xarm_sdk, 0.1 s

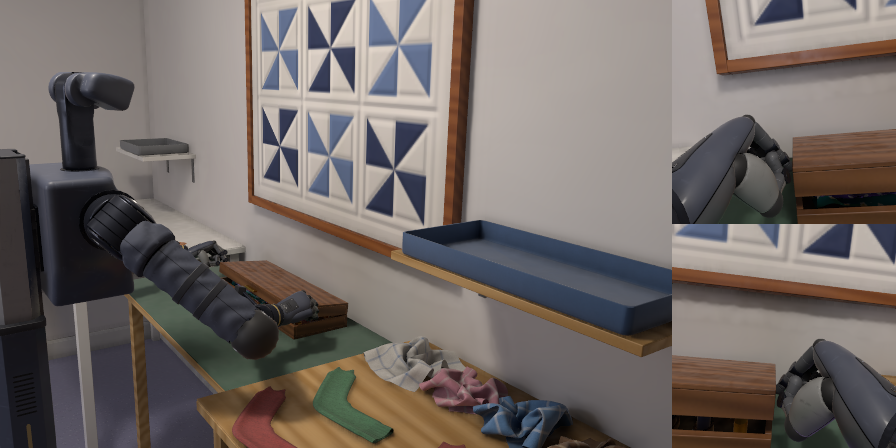R 586 -76 78, 68 45 -58, 73 -29 62, 0, tips 21 44 81, 17 49 125, 6 44 74, -10 40 66, -22 39 60. L 595 443 79, 64 -47 -61, -76 -27 -59, 0, tips 21 -44 80, 17 -47 124, 6 -44 75, -10 -40 66, -22 -39 60. Base. Camera -282 -1462 705, 55 80 -23, 82 -57 1
right.set_servo_cartesian([585.9, -75.7, 78.4, 132.9, -31.6, 97.7])
right.set_gripper_position(0)
right.move_thumb(21.3, 44.3, 80.5)
right.move_index(17.0, 49.0, 124.7)
right.move_middle(5.7, 43.6, 74.4)
right.move_ring(-10.1, 40.1, 66.3)
right.move_little(-22.0, 39.0, 59.8)
left.set_servo_cartesian([594.7, 442.8, 78.9, -135.8, -32.0, -98.1])
left.set_gripper_position(0)
left.move_thumb(21.1, -44.2, 80.1)
left.move_index(17.3, -47.0, 124.2)
left.move_middle(6.5, -43.5, 74.8)
left.move_ring(-9.6, -40.5, 65.9)
left.move_little(-22.0, -38.6, 59.9)
base.move(0.0, 0.0, 0.0)

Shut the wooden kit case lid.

right.set_servo_cartesian([584.4, -71.6, 70.3, 133.1, -31.8, 98.0])
right.move_thumb(20.9, 44.1, 80.8)
right.move_index(17.0, 47.9, 124.7)
right.move_middle(5.7, 43.6, 74.3)
right.move_ring(-10.0, 39.7, 66.8)
right.move_little(-22.0, 39.0, 59.7)
left.set_servo_cartesian([593.7, 437.8, 69.7, -135.8, -32.2, -98.6])
left.move_thumb(21.1, -44.3, 80.1)
left.move_index(17.3, -46.0, 124.2)
left.move_middle(6.5, -43.5, 74.7)
left.move_ring(-9.5, -39.7, 66.3)
left.move_little(-22.0, -38.6, 59.8)
